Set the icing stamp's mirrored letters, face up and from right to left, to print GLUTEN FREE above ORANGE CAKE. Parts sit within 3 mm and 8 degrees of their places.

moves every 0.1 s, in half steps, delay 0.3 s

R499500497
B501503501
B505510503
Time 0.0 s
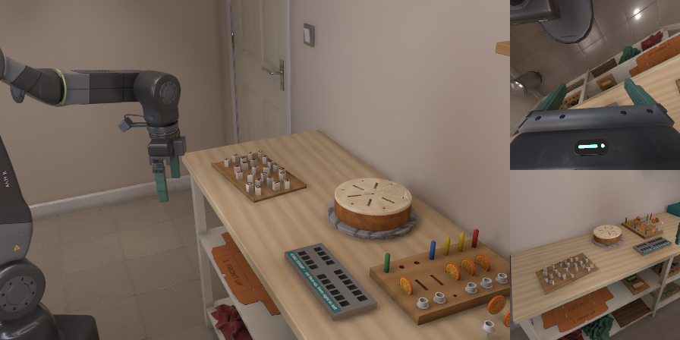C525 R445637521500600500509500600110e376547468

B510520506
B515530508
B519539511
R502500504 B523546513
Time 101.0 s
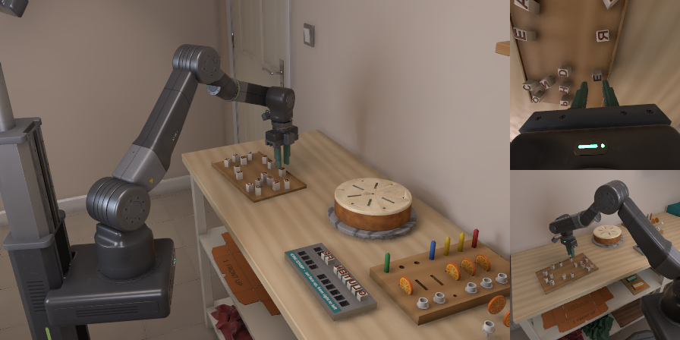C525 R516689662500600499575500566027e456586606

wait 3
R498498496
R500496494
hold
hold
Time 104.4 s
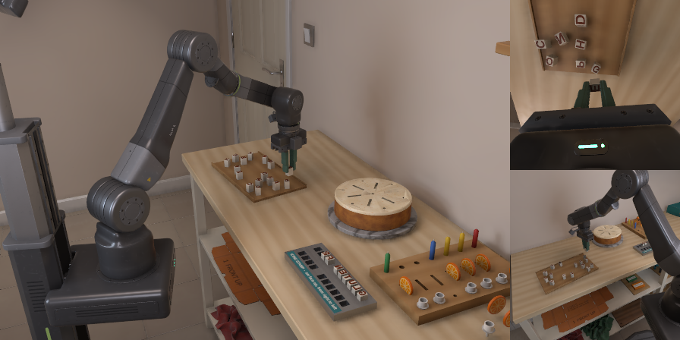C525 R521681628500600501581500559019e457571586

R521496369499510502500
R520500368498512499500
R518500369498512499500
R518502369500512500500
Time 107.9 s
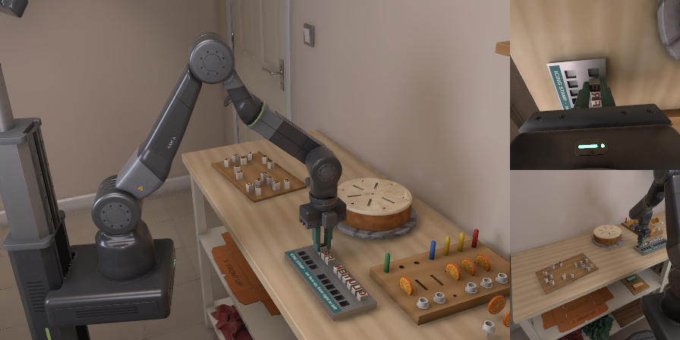C525 R536693538500600500594500535019e472568546

hold
R497502500
hold
hold
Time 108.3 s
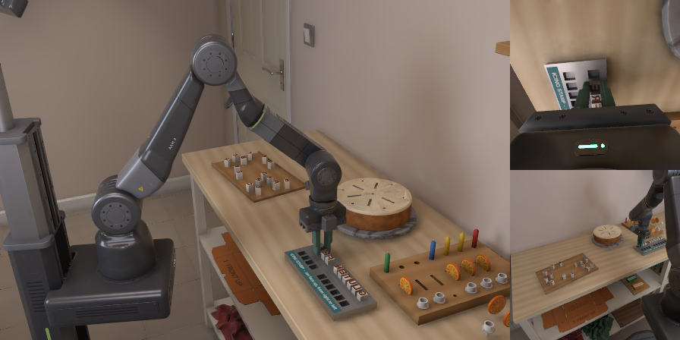C525 R536696538500600500594500535019e474569546

R497500500500500500510
R497500500500500500508
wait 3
R500498500
R500492500
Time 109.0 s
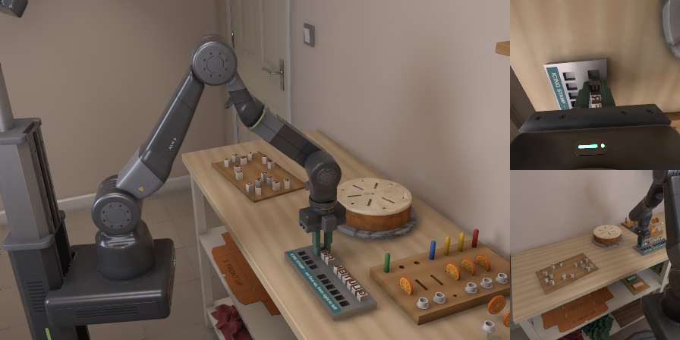C525 R535696538500600500593500535027e473569546

R499476502
R495462509
R489462535500498500500
R483470567500494500500
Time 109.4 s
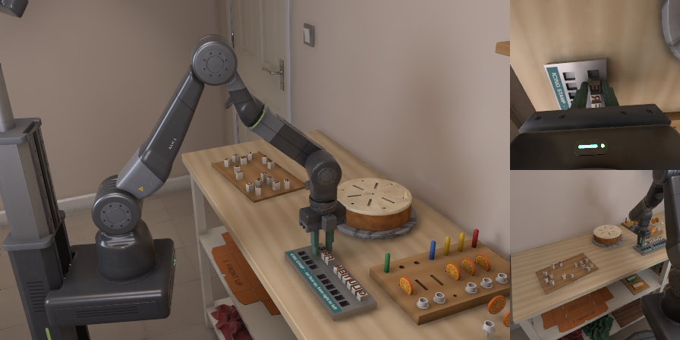C525 R536694538500600500593500535027e472568546

R477476596500488500500
R473482613500482500500
R469486620500478500500
R471488622502478501500
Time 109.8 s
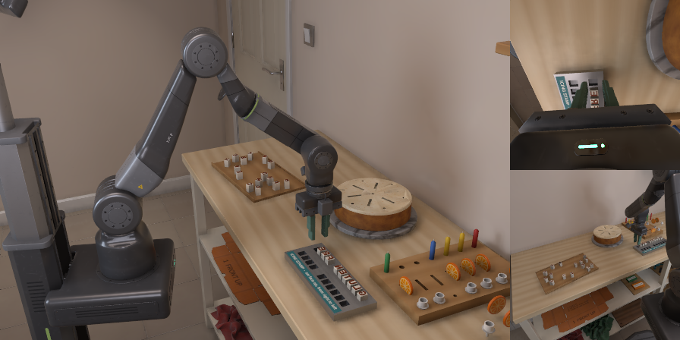C525 R533688551500600500592500540027e466565552

R471490622503478500500
R471492622501478498500
R469494620500476500500
R469496620502476501500
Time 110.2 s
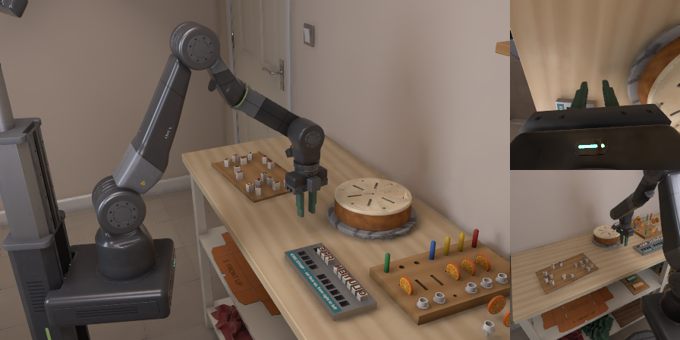C525 R527685577500600500584500554027e460564563

R469496620502478501500
R469496620501478498500
R469498620501478498500
R469498620502478501500
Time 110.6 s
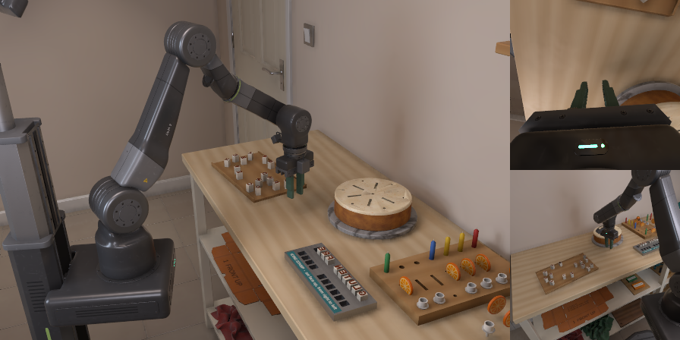C525 R521684603500600500574500568027e457565575

R472500620502478501500
R472500620503478500500
R469500620501476498500
R469502620500476500500
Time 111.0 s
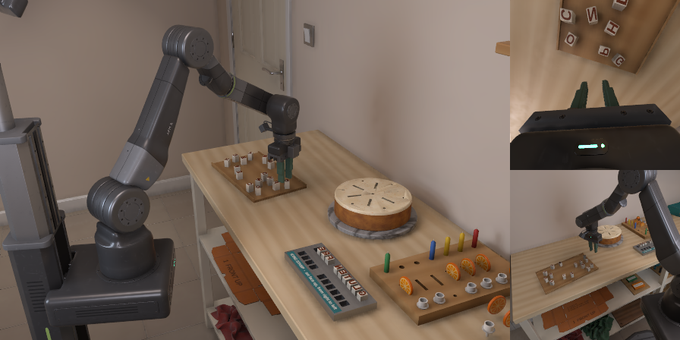C525 R515684630500600500561500579027e454570588

R471504619500478500500
R471504619502478501500
R471504619503478500500
R472506615503480500500
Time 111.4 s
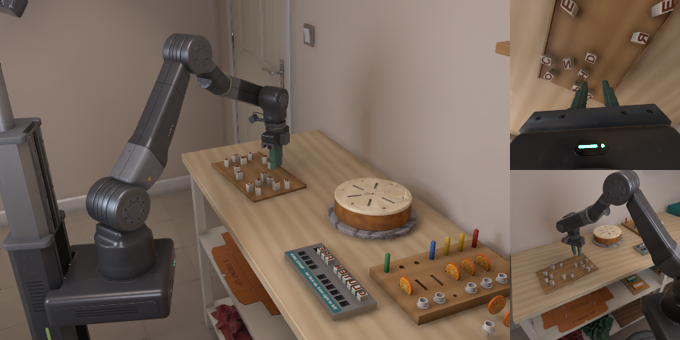C525 R509685656500600499547501588027e452579601

R473508603500484500500
R476510587500488500500
R483512564
R491510539503498500500
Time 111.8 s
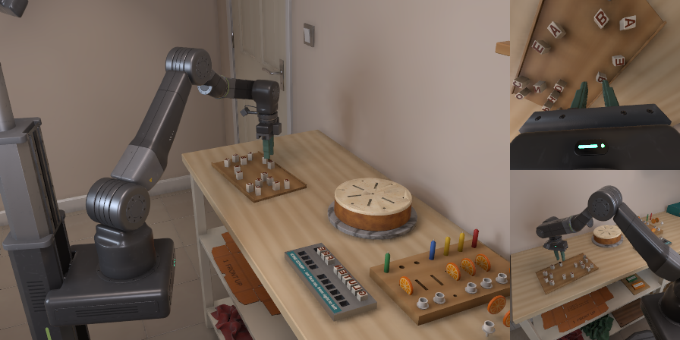C525 R504687681500600499534501594027e450591615

R494506516
R497500503
R498498499
hold
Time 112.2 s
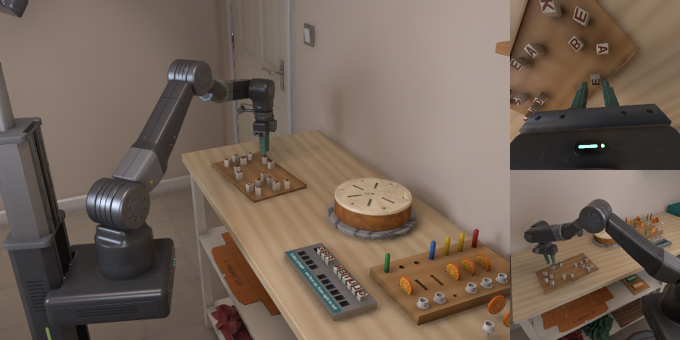C525 R501689691500600500531500595027e449599621

hold
hold
R498498496
R500496494
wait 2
R498498499
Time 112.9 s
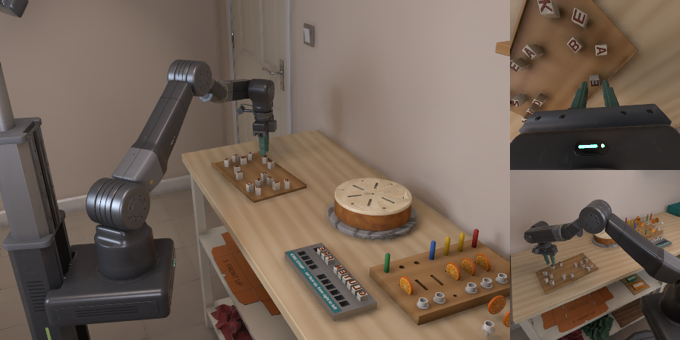C525 R501689691500600500531500595027e449599621

hold
R498508499
R498522499
R500528497
R500524497500500500486
R500514497
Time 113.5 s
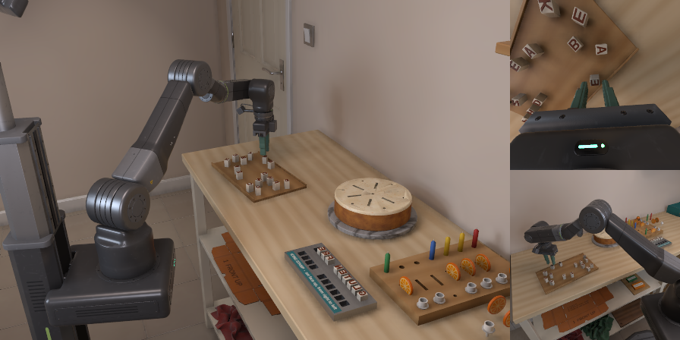C525 R502690691500600500531500595027e449600621

R497506497
hold
hold
hold
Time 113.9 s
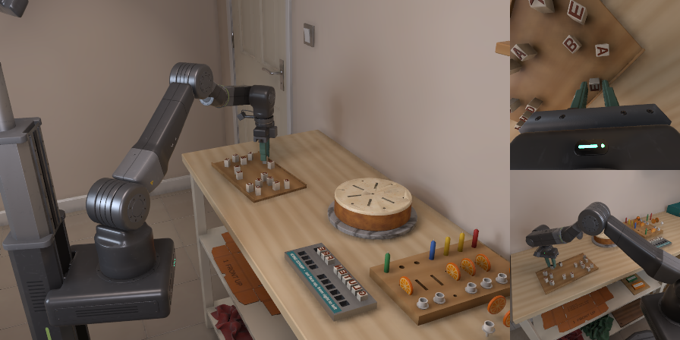C525 R502695691500600500531500595022e450601622

R498500499500500500493
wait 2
R498476499
R498454496
R501446483
R506456465
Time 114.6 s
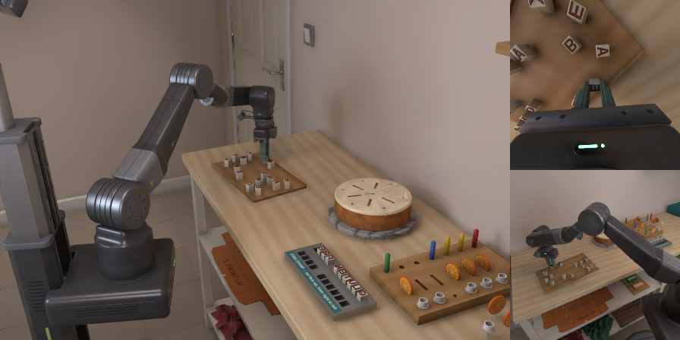C525 R502695691500600500531500595019e450601622

R514464433500506500500
R521474403500512500500
R525480383500518500500
R526484376500522500500
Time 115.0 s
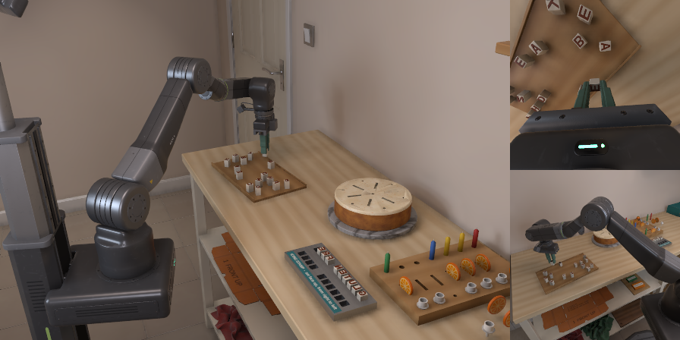C525 R503685686500600500531500595019e449592616

R526488373498524499500
R527490371498526499500
R527492371499524502500
R527494371499524502500
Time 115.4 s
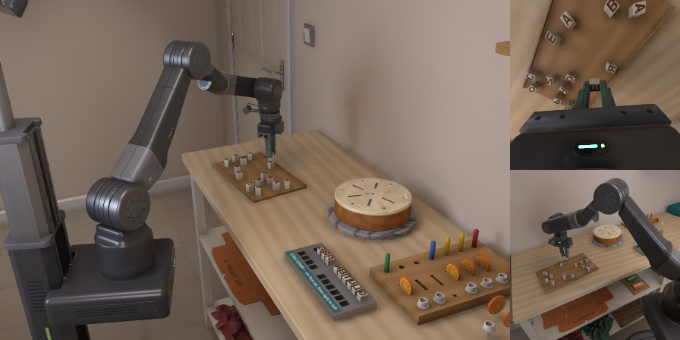C525 R508682661500600501545499590019e451578601

R526496373500524500500
R526496373498524499500
R526496373498524499500
R526498373500524500500
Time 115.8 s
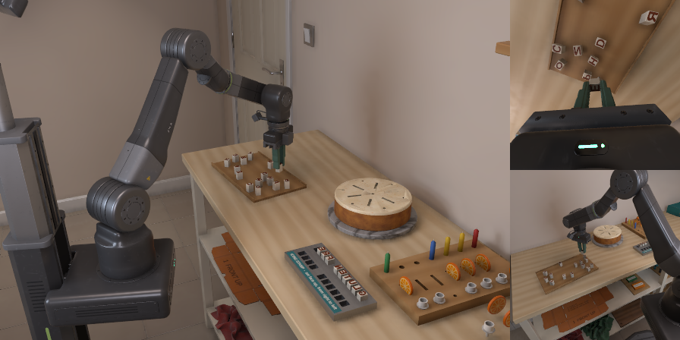C525 R514681634499600500560500580019e453569586

R527500371500524500500
R527500371500524500500
R527502374498524499500
R526504373497524500500
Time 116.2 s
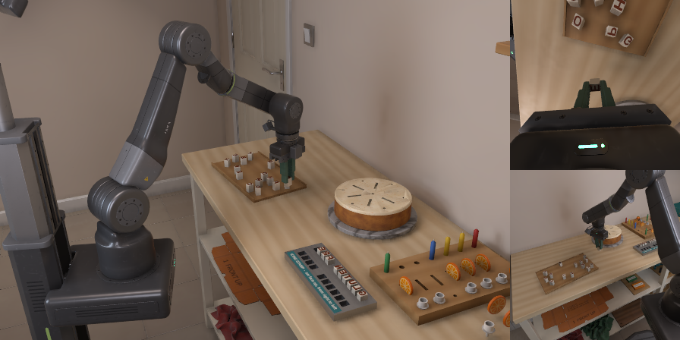C525 R520681607500600501573500568019e455564573

R526504373497524500500
R529506373500524500500
R527510374500524500500
R525512377500522500500
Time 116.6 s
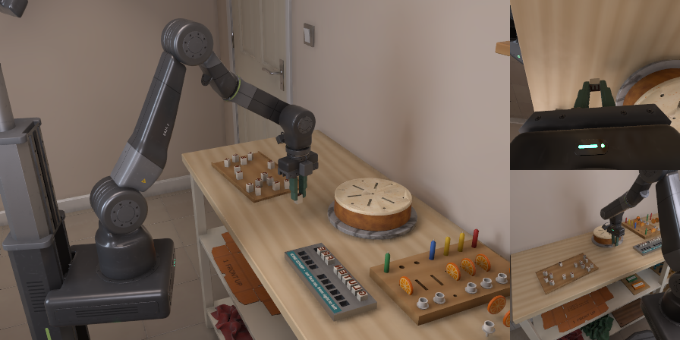C525 R526681580500600500584500554019e458562562

R521514395498516499500
R517516415498510499500
R511518444
R506518468
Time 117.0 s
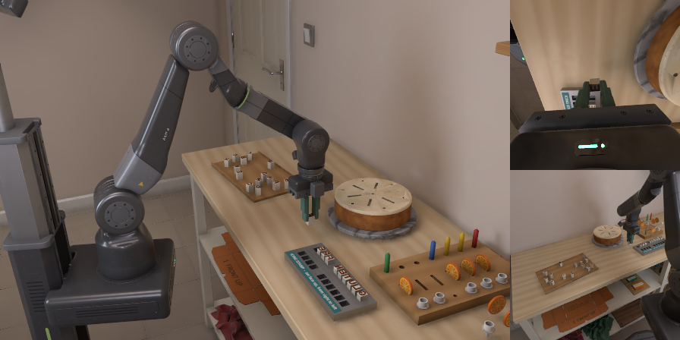C525 R531684553499600501592500539019e464563551

R502512488
hold
hold
hold
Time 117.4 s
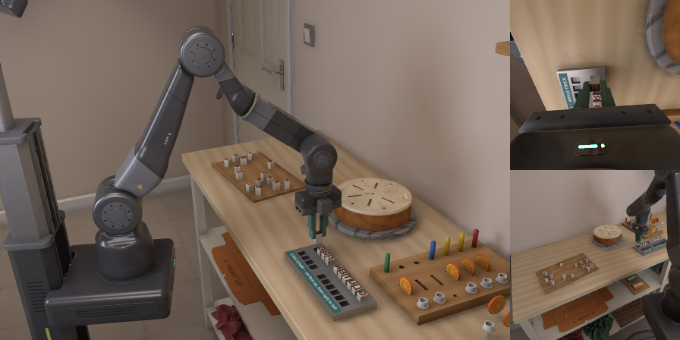C525 R534688543500600501593500536019e467565548

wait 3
R499498502
hold
hold
R497500500
hold
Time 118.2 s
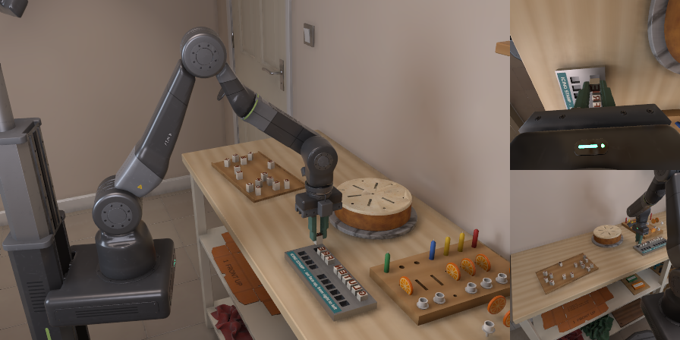C525 R534688543500600501593500536019e467565548

R498502499
R498506499
R497508497
R497510497
R498510499
R498510499
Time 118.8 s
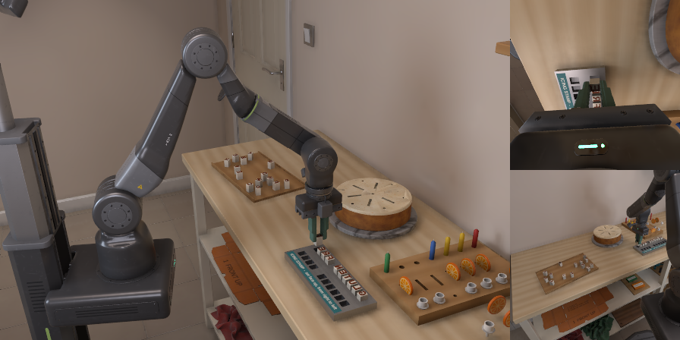C525 R534689543500600501593500536019e468565548

R497510500
R497510500
R500510500
R500510500
